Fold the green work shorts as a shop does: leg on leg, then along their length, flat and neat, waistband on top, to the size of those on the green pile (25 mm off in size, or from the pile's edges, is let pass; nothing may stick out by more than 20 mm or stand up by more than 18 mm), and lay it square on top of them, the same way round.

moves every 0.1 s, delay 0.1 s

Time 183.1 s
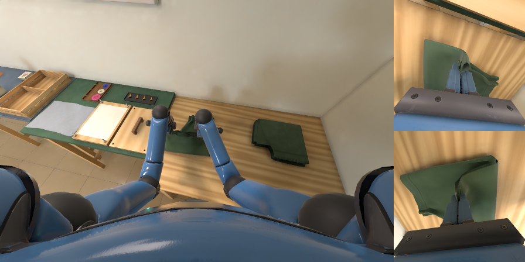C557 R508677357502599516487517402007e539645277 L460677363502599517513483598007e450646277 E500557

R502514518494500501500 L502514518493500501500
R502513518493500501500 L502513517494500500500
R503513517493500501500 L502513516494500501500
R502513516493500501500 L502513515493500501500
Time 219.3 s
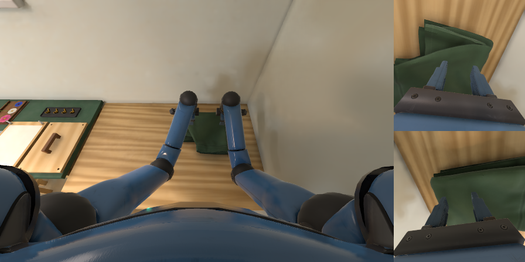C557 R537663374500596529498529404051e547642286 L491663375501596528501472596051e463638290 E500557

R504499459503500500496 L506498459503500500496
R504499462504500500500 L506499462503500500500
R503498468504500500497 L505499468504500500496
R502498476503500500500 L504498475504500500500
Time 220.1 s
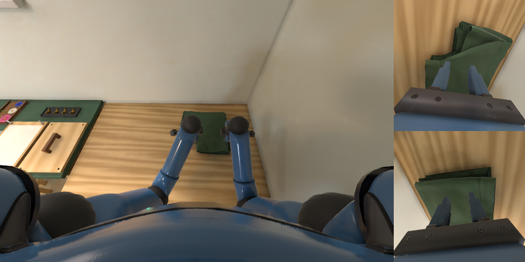C557 R539662349500592538498538408040e551651261 L495661349501593537501463593040e459648269 E500557

hold
hold
L499500499
R499500499
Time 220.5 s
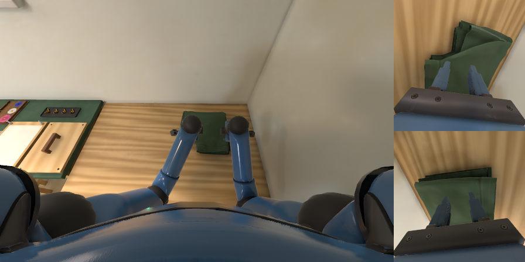C557 R539662349500593538498538407040e551651260 L495661349501593537501463593040e459648268 E500557

R499500499
hold
hold
R502500494506499500503 L503501495506500500504
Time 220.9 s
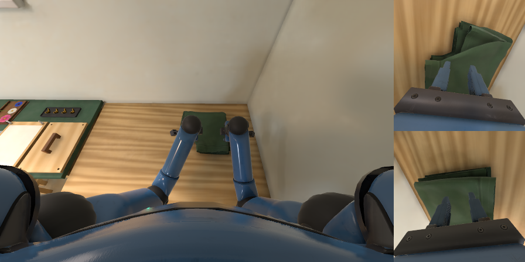C557 R539662348500593538498538407040e551651260 L495662349501593537501463593040e459648268 E500557

R503501487511499500506 L505501488511501500507
R503501480513499500500 L506501482513502500500
R503501477514499500510 L507502480513502499504
R503503478513500500500 L507504480513502499500
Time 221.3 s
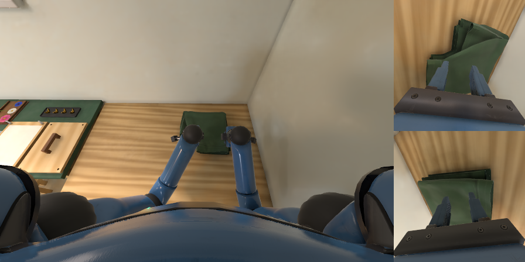C557 R540663342500586552500552414051e554652241 L497662344502586551503449586051e453651256 E500557

R503505481513500500500 L506505482513501500500
R502508484513499500500 L505508485513501500500
R502511486514499500503 L505511487514501499503
R502515486514499500500 L505515487514501499500
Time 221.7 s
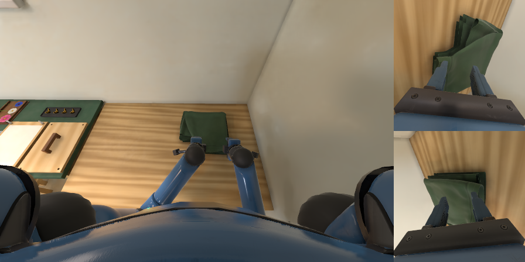C557 R541665335499575566500566425050e559649224 L500665337503576565504435576050e446652246 E500557

R502518486514499500500 L505519486513502499500
R501519488514499500500 L504520488513502499500
R501519489514499500503 L503519490514501499503
R501516491514500500500 L503515492514501499500
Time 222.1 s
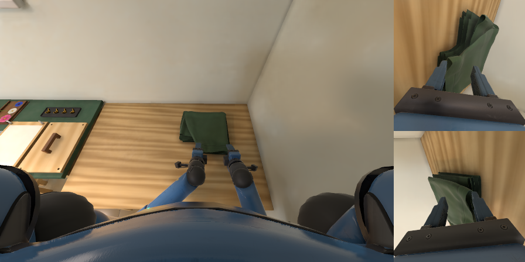C557 R542673329498558582501582442057e567640203 L502673331505558581504419558057e433651238 E500557

R500511494513499501500 L503511494513502499500
R499506497508499501500 L502506496507501499500
R500502498
L500500500500500500500
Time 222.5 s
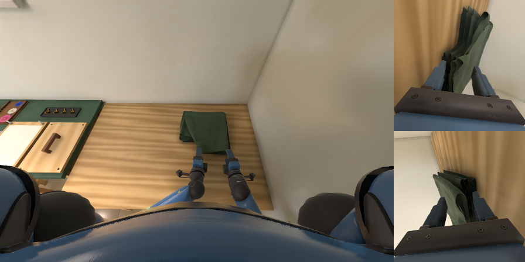C557 R542678326497545589501589455056e570637199 L503677328507546589503411546056e429650237 E500557

hold
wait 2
R500499501
hold
R500500501
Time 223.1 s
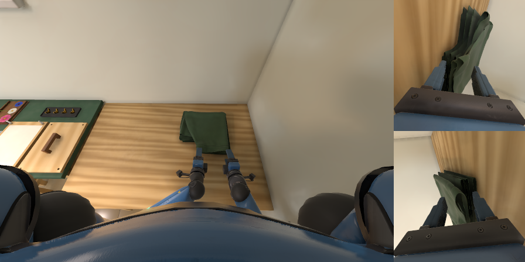C557 R542677326497545589501589455056e570638199 L503677328507546589504411546056e429650236 E500557

hold
hold
hold
R500501503 L500501503
R500502507 L500502506
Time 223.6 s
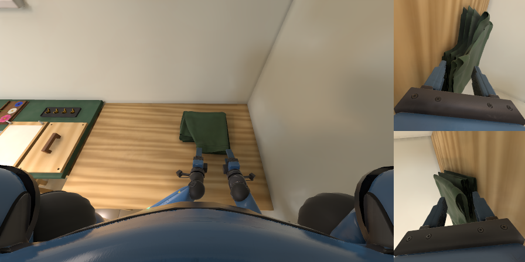C557 R542678327497545589501589455056e569638200 L503678329507546589504411546056e429650236 E500557

R500503510 L499503509
R500504511 L500504510
R499505512 L500504511
R500505512 L500504511
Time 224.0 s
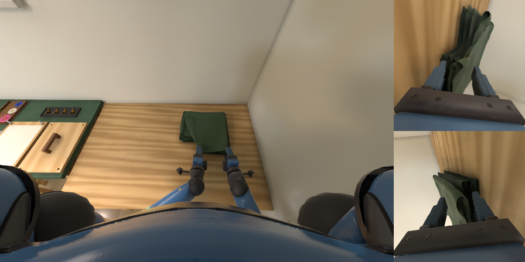C557 R542679331497545589501589455056e567640202 L503679333507546589504411546056e431650237 E500557

R500504512 L500504510
R500504510 L501504508
R499503507 L501503507
R500502504 L500502505
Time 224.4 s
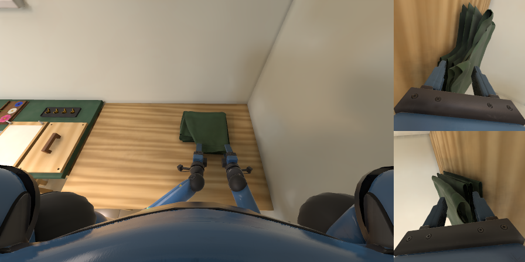C557 R542681336497545589501589455056e564643207 L503681337507546589504411546056e434651238 E500557

R500501502
hold
hold
R500499500500500500490 L500499500500500500490
hold
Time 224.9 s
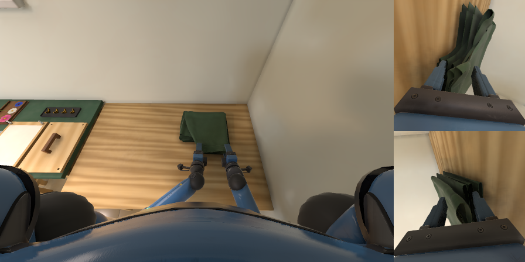C557 R542682337497545589501589455056e563643208 L503681338507546589504411546056e435651238 E500557

L500500500
hold
hold
hold
R500500500500500500491 L500500500500500500491
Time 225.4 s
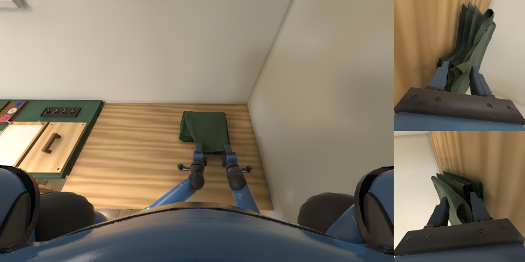C557 R542682337497545589501589455046e563643208 L503681338507546589504411546046e435651238 E500557

hold
hold
hold
R500500500500500500490 L500499500500500500490
hold
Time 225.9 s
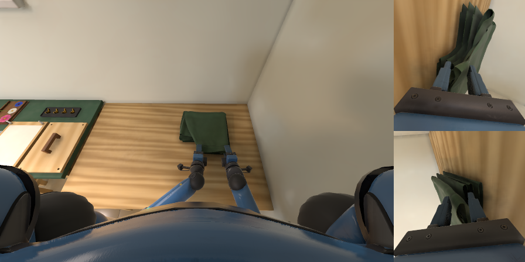C557 R542682337497545589501589455031e563643208 L503681338507546589504411546031e435651238 E500557

hold
hold
R500499500500500500490 L500500500500500500490
hold
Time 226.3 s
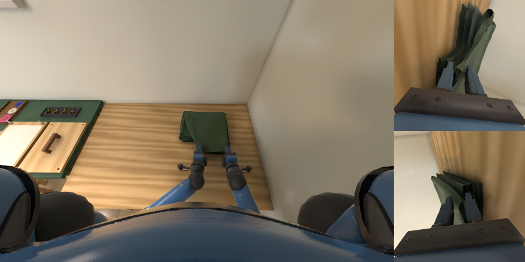C557 R542682337497545589501589455021e563643208 L503681338507546589504411546021e435651238 E500557

hold
hold
R500500500500500500491 L500500500500500500491
hold
hold
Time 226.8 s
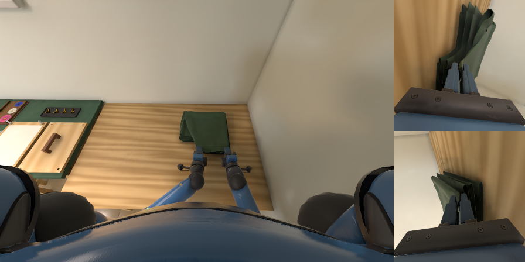C557 R542681337497545589501589455008e563643208 L503681338507546589504411546008e435651238 E500557

hold
R500500500500500500495 L500500500500500500495
hold
hold
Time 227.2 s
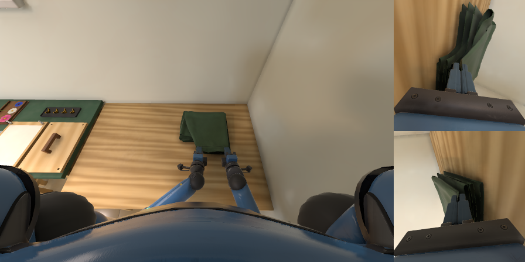C557 R542681337497545589501590455005e563643208 L503681338507546589503411546005e435651238 E500557

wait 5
R500498502499500500500 L500496502
R501493504498500500500 L500491505499500500500
R501489506498500500500 L500488507498500500500
R501486508 L500487508
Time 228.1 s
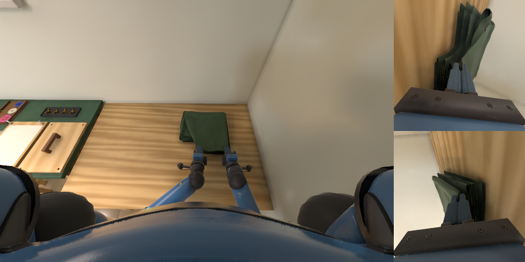C557 R542679338497546589501589454005e562644209 L503679339507547588503412547005e436651238 E500557

R501484510499500500500 L500484510499500500500
R502482511498500500500 L500482511498500500500
R502481514497500499500 L501481514497500501500
R501480517496500499500 L500480517496500501500
